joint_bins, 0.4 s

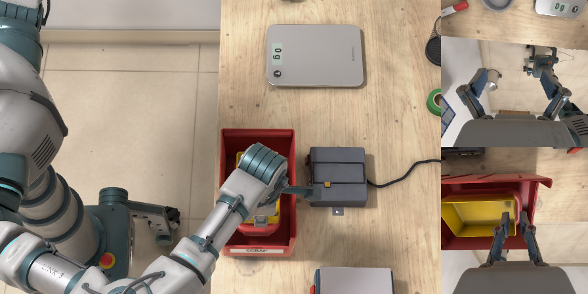R joints 116 36 -107 94 108 -85 57, 521 -169 1020, 0 1 -100, -5 -100 -1, 19. L joints -22 127 34 89 123 -93 19, 465 416 1149, 0 0 -100, 0 -100 0, 96. Torso joints 322. Base. Camera 481 -650 2291, -2 44 -90, 100 -2 -4

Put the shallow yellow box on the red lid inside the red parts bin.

151 122 139 108 148 99 119 157 128 128 128 128 128 128 128 255 128 128 128 128
